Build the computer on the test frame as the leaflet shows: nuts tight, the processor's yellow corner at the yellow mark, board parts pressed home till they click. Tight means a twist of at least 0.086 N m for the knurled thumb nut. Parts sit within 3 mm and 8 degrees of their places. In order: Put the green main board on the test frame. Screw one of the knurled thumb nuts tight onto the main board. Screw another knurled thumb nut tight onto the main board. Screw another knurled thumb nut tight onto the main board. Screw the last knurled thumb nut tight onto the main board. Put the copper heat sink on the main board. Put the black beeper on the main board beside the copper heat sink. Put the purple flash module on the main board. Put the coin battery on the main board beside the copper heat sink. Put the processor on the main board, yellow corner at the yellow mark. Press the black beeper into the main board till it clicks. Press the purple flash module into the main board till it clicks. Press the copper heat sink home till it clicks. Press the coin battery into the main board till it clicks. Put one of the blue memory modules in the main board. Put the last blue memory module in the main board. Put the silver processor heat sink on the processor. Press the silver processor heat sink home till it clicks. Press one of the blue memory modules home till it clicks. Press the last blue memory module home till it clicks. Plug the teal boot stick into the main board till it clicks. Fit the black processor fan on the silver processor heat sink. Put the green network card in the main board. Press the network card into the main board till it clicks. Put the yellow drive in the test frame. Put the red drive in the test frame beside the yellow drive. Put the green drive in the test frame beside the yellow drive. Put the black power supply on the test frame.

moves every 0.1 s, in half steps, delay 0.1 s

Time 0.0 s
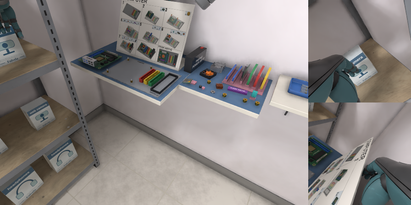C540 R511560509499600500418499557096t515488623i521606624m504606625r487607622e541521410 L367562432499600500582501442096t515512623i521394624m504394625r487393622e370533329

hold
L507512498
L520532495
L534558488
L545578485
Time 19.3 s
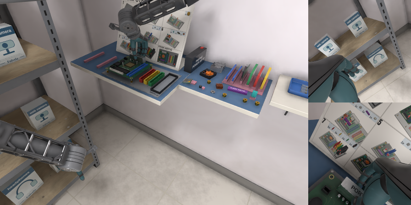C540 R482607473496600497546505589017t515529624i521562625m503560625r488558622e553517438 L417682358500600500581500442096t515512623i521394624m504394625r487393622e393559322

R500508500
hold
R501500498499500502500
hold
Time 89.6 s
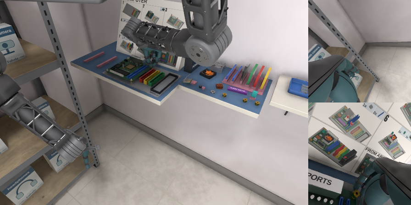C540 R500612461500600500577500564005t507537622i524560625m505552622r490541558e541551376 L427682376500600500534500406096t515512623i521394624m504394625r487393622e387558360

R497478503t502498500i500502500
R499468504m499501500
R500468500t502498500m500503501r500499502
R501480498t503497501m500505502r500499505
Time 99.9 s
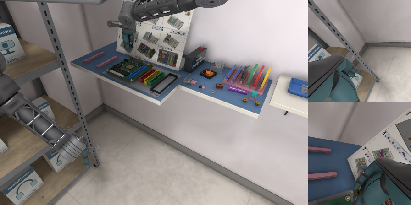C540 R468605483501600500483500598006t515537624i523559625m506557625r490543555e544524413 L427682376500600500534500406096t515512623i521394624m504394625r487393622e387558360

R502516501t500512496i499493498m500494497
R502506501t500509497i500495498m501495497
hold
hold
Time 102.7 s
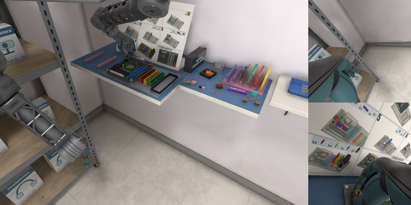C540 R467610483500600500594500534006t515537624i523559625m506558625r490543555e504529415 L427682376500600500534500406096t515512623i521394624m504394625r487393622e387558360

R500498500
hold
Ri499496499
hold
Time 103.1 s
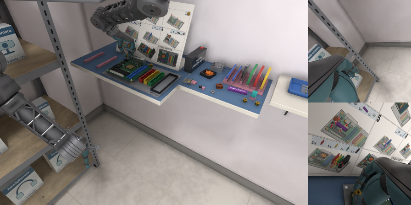C540 R467609483500600500594500534007t515536624i524558624m506558625r490543555e504529415 L427682376500600500534500406096t515512623i521394624m504394625r487393622e387558360

R502502501
R501506502
R501508502
R499506502
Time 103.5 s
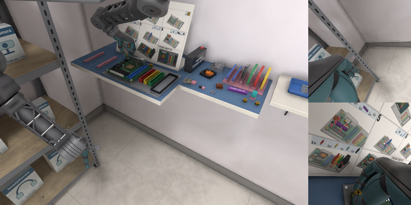C540 R467610484500600500594500534007t515536624i524559625m506558625r490543555e503529415 L427682376500600500534500406096t515512623i521394624m504394625r487393622e387558360

R500504500
hold
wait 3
R498500501t500505498i499498499m500497499
R498502501t500499500i500499500m500499500
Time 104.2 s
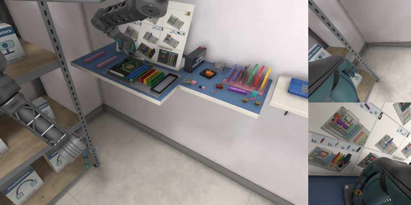C540 R468611483500600500594500534007t515536624i524559625m506558625r490543555e503529414 L427682376500600500534500406096t515512623i521394624m504394625r487393622e387558360

Rt500498500i500502500m500502500
R498502499500496500500t500496500i500504500m500504500
R498500499500474500500t500496500i500505500m500504500
R500500500500446500500t500497500m500503500
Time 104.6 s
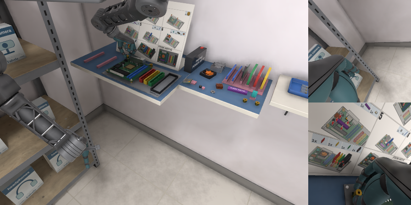C540 R467611484500600500593500536013t514533624i524561625m506561625r490543555e505530414 L427682376500600500534500406096t515512623i521394624m504394625r487393622e387558360

R502500499502422501500i500501500e600502504
R501500498502408501500i500499500
R501500496500402500500
R501498496498402501500t500499500r500499503e597474503
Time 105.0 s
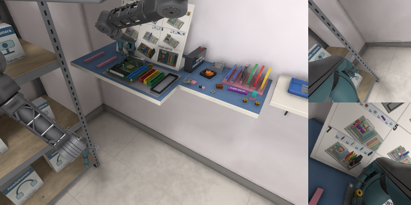C540 R467611483500600500558499581017t514531624i524563625m506563625r490543555e525529415 L427682376500600500534500406096t515512623i521394624m504394625r487393622e387558360

R501498496499414502500i500501500r500498504
R501498498499430502500t501503500i500497500m500501500r500497510
R499500498500460500500
R500500500500486500500
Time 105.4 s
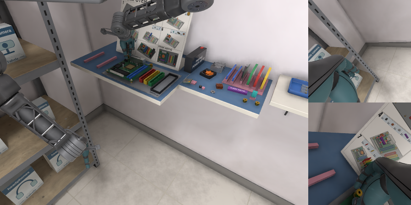C540 R468611482500600500505500600016t515532624i524562625m506564625r490540562e538524415 L427682376500600500534500406096t515512623i521394624m504394625r487393622e387558360

R500500500499498502500t500503500i500496500
Ri500496500
Rt500503500
Rt500501500i499499500m500498500
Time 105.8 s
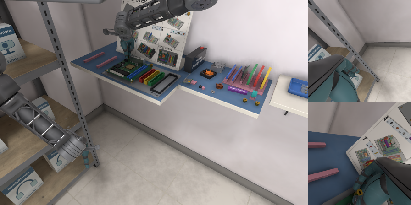C540 R467611482500600500502500600011t515536624i524558625m506565625r490540566e538524415 L427682376500600500534500406096t515512623i521394624m504394625r487393622e387558360

Rt501506498i499497499m500495499r500501498
Rt501512496i499494498m500492498r500500497
Rt501512496i499493497m500493497
Rt500508498i499495498m500495498r500500497
Rm500494498r500500497
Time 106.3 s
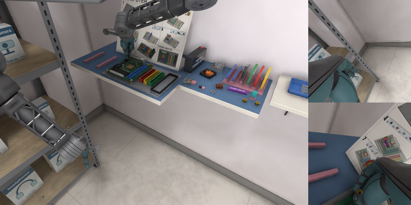C540 R467611482500600500502500600005t516539623i524556625m506563625r490540563e538524415 L427682376500600500534500406096t515512623i521394624m504394625r487393622e387558360

hold
Rt500508497r500500497
R500502500500504500500
R500502500500526500500e481506503
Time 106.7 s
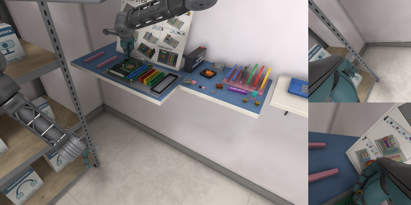C540 R467611482500600500503500600005t516539623i524556624m506563625r490540559e538524415 L427682376500600500534500406096t515512623i521394624m504394625r487393622e387558360

R499502502500554500500i499496499m500493497r500501498
R501502502500578500500
R501502502501592498500e414528498
R501504502499598498500t501511497r500501499
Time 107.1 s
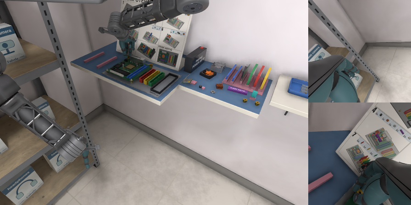C540 R467611483499600500543500590005t515539623i523555625m507562625r490541557e526529415 L427682376500600500534500406096t515512623i521394624m504394625r487393622e387558360

R503504503499598498500t501513495i499496498m499492497
R504504501499588498500t502515494i499495498r500501499
R504502499501570498500m499492497r500501499
R503500497500540500500t501514495i499496499
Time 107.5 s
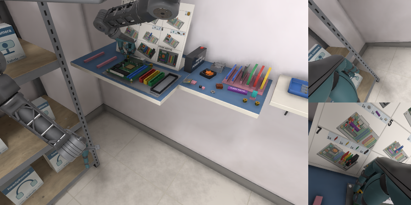C540 R467611484500600500590500545004t516539623i523555624m506562625r490542556e505530414 L427682376499600500534500406096t515512623i521394624m504394625r487393622e387558360

R503498497500514500500
R503496497
R502494499
Rt498513495i498493498
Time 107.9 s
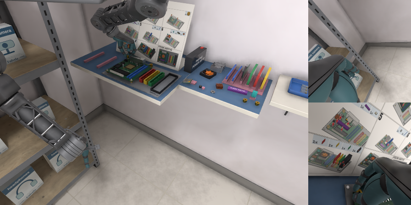C540 R467611484500600500594500533005t517540623i524556625m506562625r490543556e503530414 L427682376500600500534500406096t515512623i521394624m504394625r487393622e387558360

hold
hold
R505502495500494500500t499507498i499496499m500496499e513498506
R507506496500486500500t501500500i500501500m501500500
R509506496500466500500t500498500i500502500m500502500
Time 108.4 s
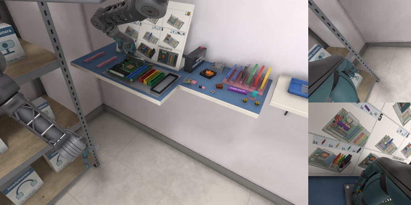C540 R467611484500600500594500535005t517539624i524556626m506562625r490543556e505529415 L427682376499600500534500406096t515512623i521394624m504394625r487393622e387558360

R507504496500442500500t500497500i500505500m500505500
R505502497500414500500t499497500
R501500498500392500500m500501500e615486503
R498498499500382500500t499500499m500497500
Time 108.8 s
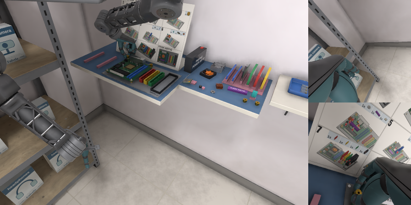C540 R468611483500600500568500573015t518534624i524561626m506566625r490543556e523530414 L427682376500600500534500406096t515512623i521394624m504394625r487393622e387558360

R496496499500382500500t497503500i500496500m500495500r500497510e604462507
R497498495500394500500t497499500m500495500
R497498495499418502500t498498500m500495500
R499498498499478502500m500495500
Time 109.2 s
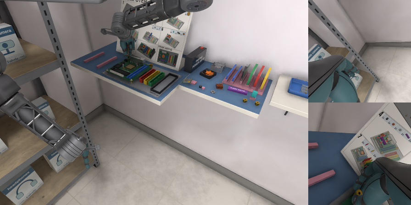C540 R468611483501600500499500600011t515534624i524558626m506561625r490540564e539523415 L427682376500600500534500406096t515512623i521394624m504394625r487393622e387558360

R498498499499540502500t501510498i499494498m500496498r500501500e478514498
R496500499499584502500t502521494i498489496m500493496r500500497
R500500500500606500500t503528489i497485494m499489494r500500497e414534498
R502500501501616498500m499488494r500500497
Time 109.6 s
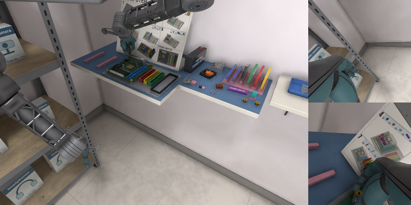C540 R468611483499600499531501595006t515537624i524556625m506560625r490540564e529528415 L427682376500600500534500406096t515512623i521394624m504394625r487393622e387558360

R503500503501614498500t503519493i498489496m500490496
R504500501501602498500t501506498i499497499m501497499r500500501
R504502499501576498500t500499500i500502500m501502500
R502502499501516498500t500497500i500504500m500504500e481494503
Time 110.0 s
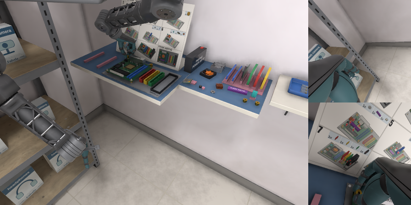C540 R468611484499600500588501547007t515536624i524556625m507559625r490540563e507531414 L427682376500600500534500406096t515512623i521394624m504394625r487393622e387558360

R502500499501456498500t500496500i500505500m500505500
R504500499500412500500
R500500500500392500500m500501500e617488502
R497498497500384500500m500499500
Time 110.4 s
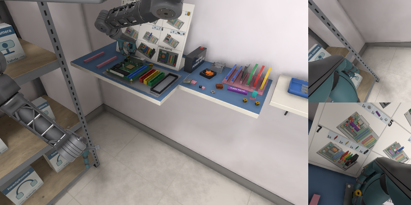C540 R468611483500600500567500574016t515532624i524561625m507564625r490540563e523530414 L427682376500600500534500406096t515512623i521394624m504394625r487393622e387558360

R497496497500384500500t500504500i499495500m500496500r500500503e602464504
R497498497499396502500m500496500
R497498497499420502500m500496500r500500502
R496498499499480502500t500501500i500498499m499500500e514490502
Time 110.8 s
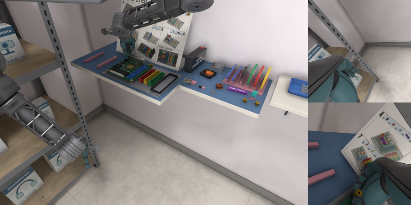C540 R468611483501600500498500600011t515534624i524559626m507561625r490540566e540523415 L427682376500600500534500406096t515512623i521394624m504394625r487393622e387558360

R498500499499542502500t501509497i499494498m499496498r500500499
R499502502499588502500t502519493i498489496m499491496r500500497e439534496
R501502502500608500500t503526488i497486494m500487493
R504500501501616498500m500487494r500500497
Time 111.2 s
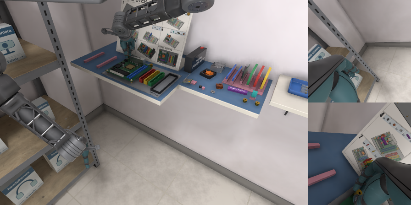C540 R467611483499600499531501595006t515537623i524556625m506561625r490540564e529529414 L427682376500600500534500406096t515512623i521394624m504394625r487393622e387559360

R506500502501616498500t502518493i498492497m500490496e382518500
R506500500501602498500t500506499i500499500m499496499r500500501
R507500498499576498500t499498500i500503500m499501500
R505502495499516498500t499496500i500504500m499504500
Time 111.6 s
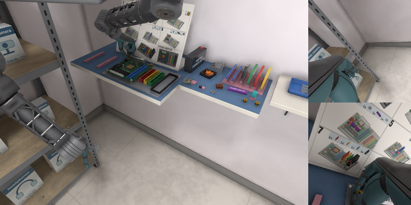C540 R467611484499600500588501547006t516537624i524555625m506561625r490540563e507531414 L427682376499600500534500406096t515512623i521394624m504394625r487393622e387559360

R505502497501456498500i500504500m500504500
R505500497501412498500e603498502
R502498499500390500500t499499500m500499500
R498498499499382502500e619472504
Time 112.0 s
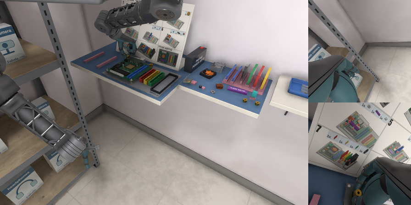C540 R468611483500600500568500573014t515533624i524560625m506564625r490540564e523530414 L427682376500600500534500406096t515512623i521394624m504394625r487393622e387559360

R497498497499382502500t500503501i500497501m501496501r500500502
R497498495500394500500t500498501m501496501
R497498495502418501500i500497500m501495500e557466505
R497498497499478502500t500505499i499496499m500497499
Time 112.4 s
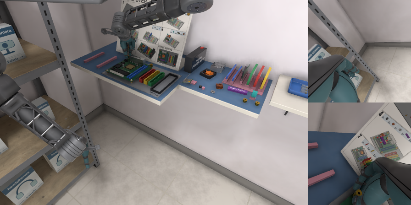C540 R468611483501600500499500600011t515533625i524558626m506561626r490540566e540524415 L427682376500600500534500406096t515512623i521394624m504394625r487393622e387558360

R498500499499540502500t501517495i498492497m499493496r500500498
R498502499499586502500t503527490i497487495m499489494r500500497e439536494
R500502500500608500500t504527488i497487494m499488493
R502500501501616498500i497486494m500487494r500500497e393530499
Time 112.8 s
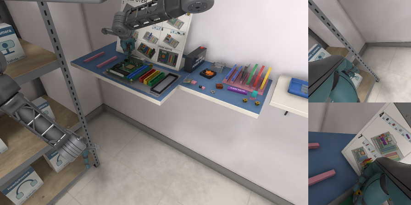C540 R468611483499600500531501595006t514537624i523556625m506559625r490540564e529529414 L427682376500600500534500406096t515512623i521394624m504394625r487393622e387558360

R504500501501614498500t503520492i498489496m500490496
R504500499501602498500t501506498i500496499m500497499r500500501
R505502497499578498500t500499500i500501500m499501500
R502502499499518498500t500497500i500503500m499504500
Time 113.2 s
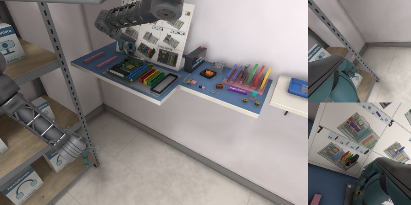C540 R468611484499600500588500547007t515536624i524556626m506559625r490540562e507531414 L427682376500600500534500406096t515512623i521394624m504394625r487393622e387558360

R502502499500456500500t499496500i500505500m500505500e553500502
R503500497500410500500i500503500
R500498500500390500500t500498500m500501500e621486503
R496498499500382500500i500503500
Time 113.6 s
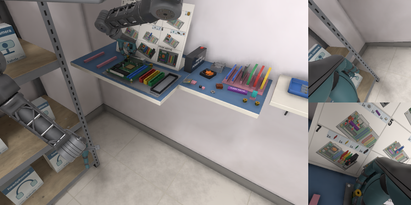C540 R468611483500600500568500574016t514532624i524561626m506563625r490540564e523530414 L427682376500600500534500406096t515512623i521394624m504394625r487393622e387558360

R497498497499384502500t501505501i500496500m501496501r500500503e605466503
R497498495499396502500t501504501
R499498498501420502500t501504500m501496500r500500502
R497500497501480502500t501503499i500498499m500498499e514490502
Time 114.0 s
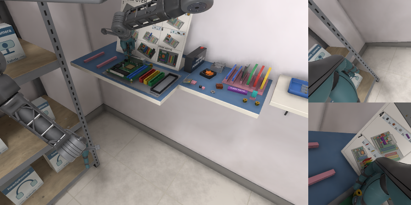C540 R468611483501600500498500600011t515534625i524559626m507561626r490540566e540524414 L427682376500600500534500406096t515512623i521394624m504394625r487393622e387558360

R498500499499544502500t501512496i499495498m499495497r500500498
R499502502500588500500t501520492i498491496m499490495r500500497
R501500502500608500500t502525489i497488495m499487493e412536497
R503500503500616500500r500500497
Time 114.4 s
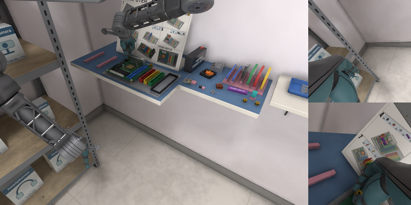C540 R467611483500600500531500595006t516538624i524556625m506561625r490540564e529529414 L427682376500600500534500406096t515512623i521394624m504394625r487393622e387558360

R506500502501616498500t502524489i498489496m499485493r500500497
R506500500499602498500t501522491i499491497m499487495
R507500498499582498500t500519492i499492497m500489495r500500497
R507500496499548498500t499521491i498492497m500488495
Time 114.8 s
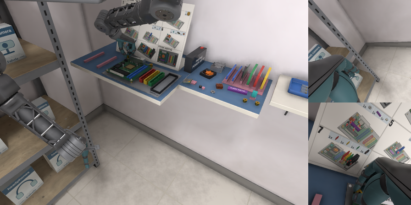C540 R467611484499600500588501547004t517538624i524555625m505559625r490540561e506531413 L426682376499600500534500406096t515512623i521394624m504394625r487393622e387558360

R505502495t499524489i497491496m500487494r500501497
Rt499523490
Ri498491496m499488494r500501498
Rt498517493i499493497m500491496
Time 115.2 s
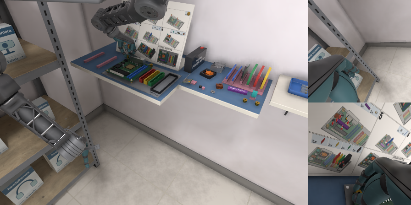C540 R467611484500600500594500533005t517538624i523556625m506559625r490541558e502530413 L427682376500600500534500406096t515512623i521394624m504394625r487393622e387558360

R505502495500494500500t499506498i500498499m500497499r500500501e515498504
R505500495500486500500t500499500i500501500m500501500e527500507
R505500497500466500500t500497500i499503500m500503500
R504500499500442500500t499496500i500504500m500505500
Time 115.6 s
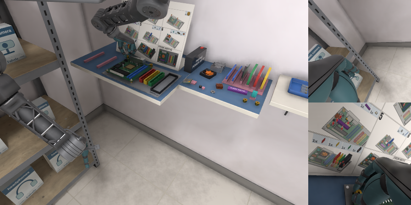C540 R468611484500600500592500539008t518536624i524557625m506560625r490541558e507531414 L427682376500600500534500406096t515512623i521394624m504394625r487393622e387558360

R502500499500412500500i499503500
R501500498500392500500i500502500m500501500e618490500
R499500498500382500500
R497498497500382500500t498504501i500497501m500495500r500499508e607464503
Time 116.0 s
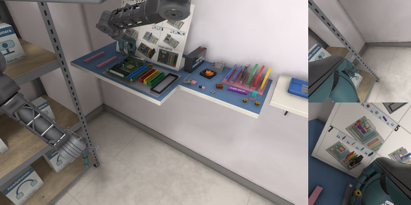C540 R468611483500600500552500586015t517533624i523561625m506564625r490541558e528529414 L427682376500600500534500406096t515512623i521394624m504394625r487393622e387558360

R497498495499394502500t498504500m500495500
R497498495499418502500t498504500i500496500m500495500
R499500498499478502500t500505498i500498499m500498499
R498500499499540502500t501515495i499493497m500494497r500500498e474516497
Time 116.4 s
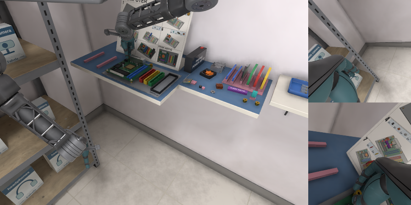C540 R468611483501600500490500600009t516535625i524558626m506560626r490540566e540524414 L427682376500600500534500406096t515512623i521394624m504394625r487393622e387558360

R498500499500586500500t502524490i498489495m500490494r500500497
R499500502500606500500t502525489i498489495m499488494e411534499
R501500502500616500500t503525489i498489496m499488494r500500497
R503498503501616498500t503519493i498492497m500491496
